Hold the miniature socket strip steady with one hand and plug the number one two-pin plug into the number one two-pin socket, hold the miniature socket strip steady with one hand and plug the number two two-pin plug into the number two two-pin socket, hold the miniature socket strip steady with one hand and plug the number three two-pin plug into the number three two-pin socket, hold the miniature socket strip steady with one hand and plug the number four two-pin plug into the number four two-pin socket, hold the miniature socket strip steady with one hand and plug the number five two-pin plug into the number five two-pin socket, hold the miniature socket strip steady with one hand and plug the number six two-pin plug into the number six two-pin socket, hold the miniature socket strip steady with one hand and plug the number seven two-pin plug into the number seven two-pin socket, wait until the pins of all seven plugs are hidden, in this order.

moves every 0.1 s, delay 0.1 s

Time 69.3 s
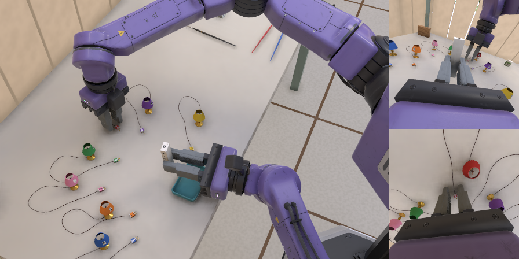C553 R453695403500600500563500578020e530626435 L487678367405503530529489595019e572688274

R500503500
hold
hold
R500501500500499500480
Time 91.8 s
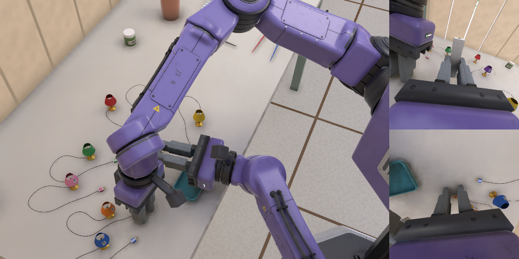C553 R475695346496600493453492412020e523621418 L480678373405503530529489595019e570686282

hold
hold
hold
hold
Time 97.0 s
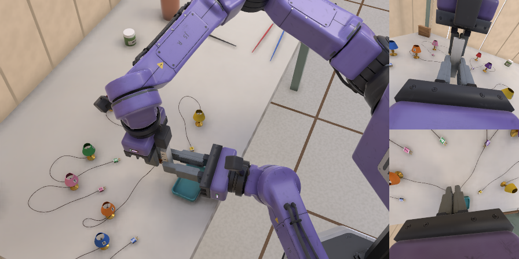C553 R480683371507599510532489594007e529618430 L486678367405503530529489595019e572688274

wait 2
R501500500
R502500499
R504499499
R504499499
R505499499
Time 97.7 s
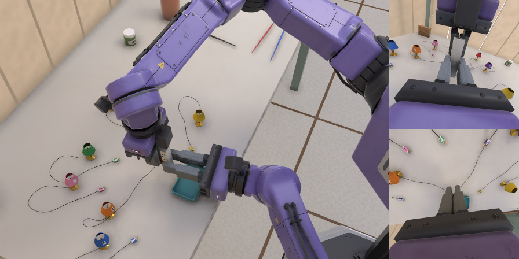C553 R481683370506599510532489594007e530618430 L487678367405503530529489595019e572688274

R505500498
R506500498 L500500500
R506500498
R505500498 L499500500500500500500
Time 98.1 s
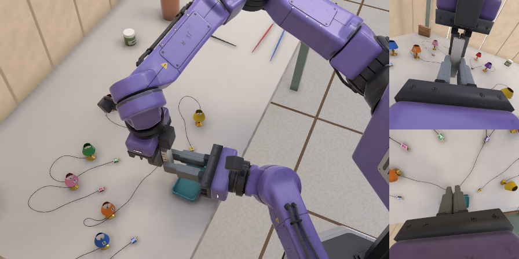C553 R482683370506599510532488594007e530618431 L487678367405503530529489595019e572688274

hold
hold
R502500499499500499515
R502500499499500499513
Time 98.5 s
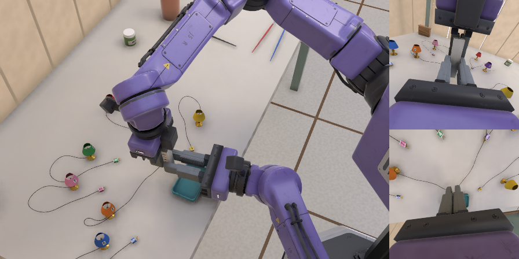C553 R483683370506599510532488594008e530618431 L487678367405503530529489595019e572688274

hold
hold
R500499500
R497496500
R495493501
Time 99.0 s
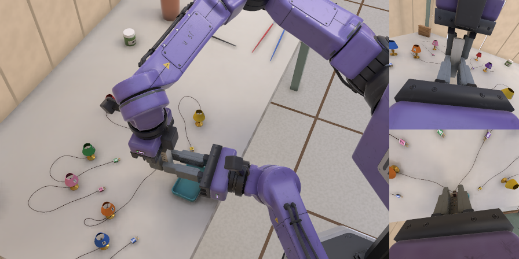C553 R483683370507599509532489594020e530618431 L486678367405503530529489595019e572688274

R493490505500504501500
R494489509500510501500
R502493516499520502500
R511498520498528503500
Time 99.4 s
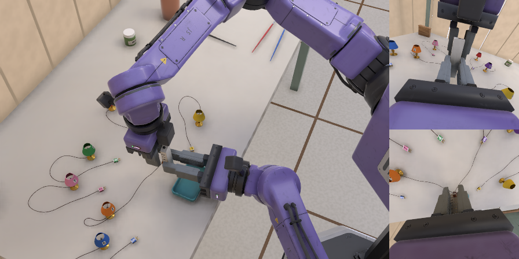C553 R481679372507599508542490590020e531618432 L486678367405503530529489595019e572688274

R521504524498534504500
R527507525498538504500
R529509526498540504500
R530511525498539504500
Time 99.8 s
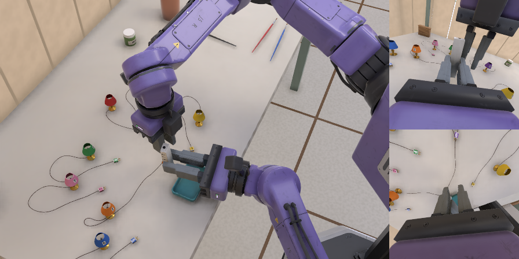C553 R488681380504600504572494569020e539624445 L487678367405503530529489595019e572688274

R527513523498535503500
R523514519499530502500
R516514513499521501500
R509512507500512501500
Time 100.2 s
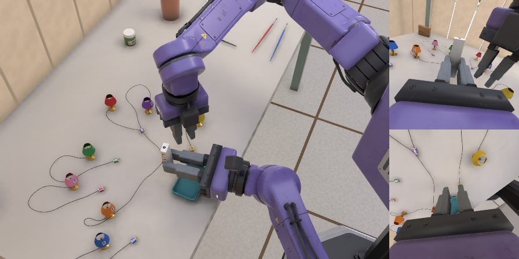C553 R497685387501600500594499535020e547632455 L487678367405503530529489595019e572688274

R504508503
hold
hold
hold
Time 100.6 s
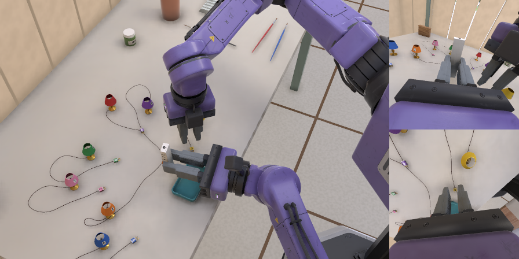C553 R499688388500600500596500529020e548633456 L486678367405503530529489595019e572688274

R500504501
R500509501
R500515502
R499517502
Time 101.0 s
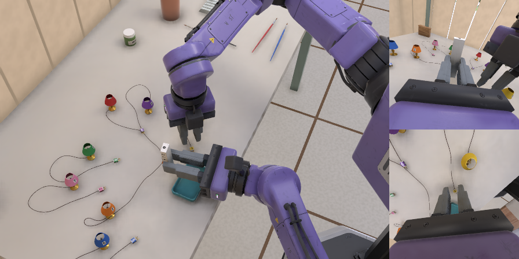C553 R498690389500600500596500529020e548634456 L487678367405503530529489595019e572688274

R500516501
R500513500499501500500
R500509500
R500506500
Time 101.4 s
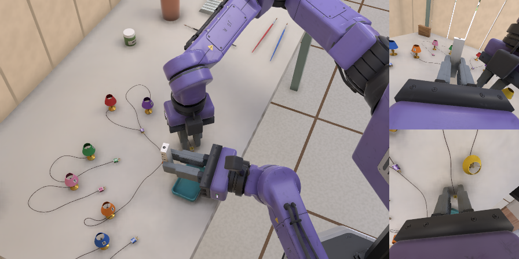C553 R498695389500600500596500528020e548635456 L487678367405503530529489595019e572688274

R500503500500500500500
hold
L500500500
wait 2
R500502500500500500480
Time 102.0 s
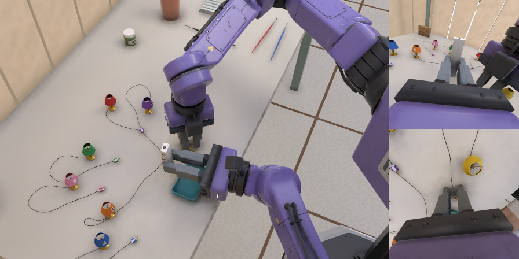C553 R498696389500600500596500528020e548635456 L487678367405503530529489595019e572688274

hold
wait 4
R500501500
R500500500
R499494500500499500500
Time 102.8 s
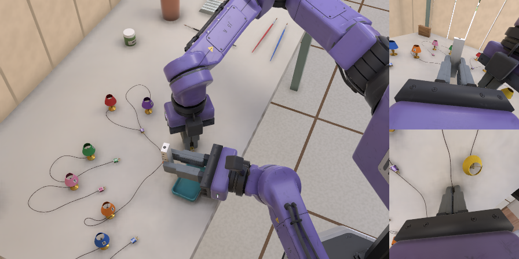C553 R498696389500600500596500528007e548635456 L487678367405503530529489595019e572688274

R498486500500498500500
R492476499500493499500
R483469498501486498500
R472468494502477497500
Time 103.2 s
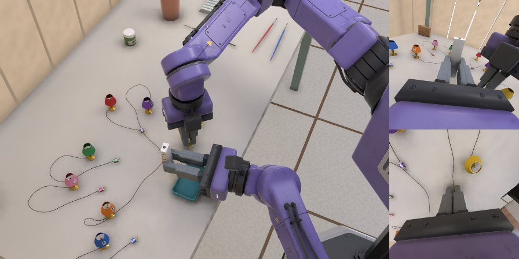C553 R496689389501600500594499535007e547633455 L487678367405503530529489595019e572688274

R463470488502468497500e474466468
R459476478503463496500e469465458
R460482467503460496500e467468450
R465489456503461497500e466475443
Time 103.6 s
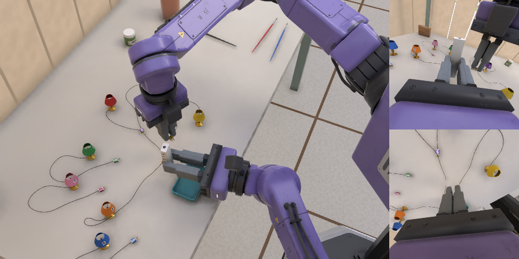C553 R483680383506600505572493569007e537621442 L487678367405503530529489595019e571688274

R471495448502462497500
R479501447501467497500
R489505453501474498500
R498508466500482499500
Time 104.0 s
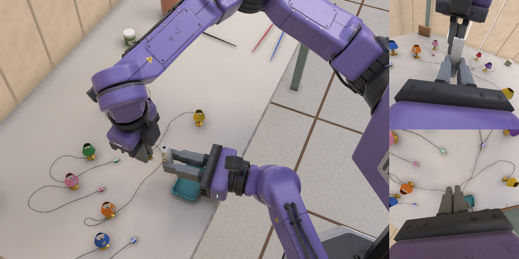C553 R475679366507599510539488591007e527617423 L487678367405503530529489595019e571688274

R504509481
R505507492
hold
hold
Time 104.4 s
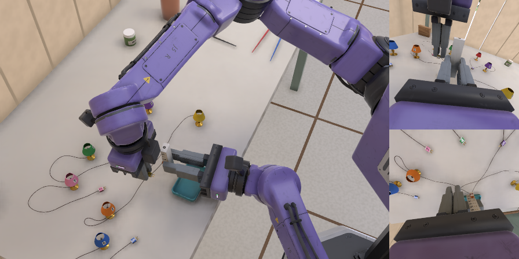C553 R476682361506599510531489594007e525617420 L487678367405503530529489595019e571688274

hold
R501500500
hold
R501500501
R503500506
R505499512
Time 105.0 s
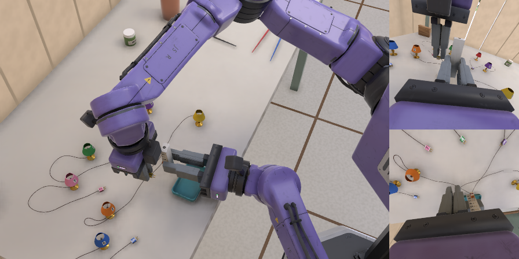C553 R476682361506599510531489594007e526617420 L487678367405503530529489595019e571688274

R509498519500499500500
R511497523
R510498521
R507498515500500499500
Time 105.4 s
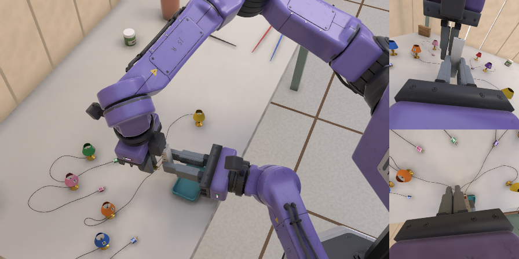C553 R479681368506599510531489594007e529618428 L487678367405503530529489595019e571688274

R504499508500500499500
hold
hold
hold
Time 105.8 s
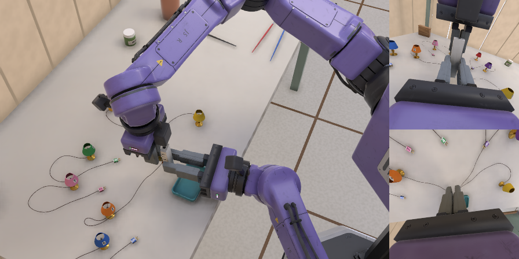C553 R480681371507599510531489595007e530618430 L487678367405503530529489595019e571688274

hold
R501500500
R502500499
R504500499
R505499498
R506499498
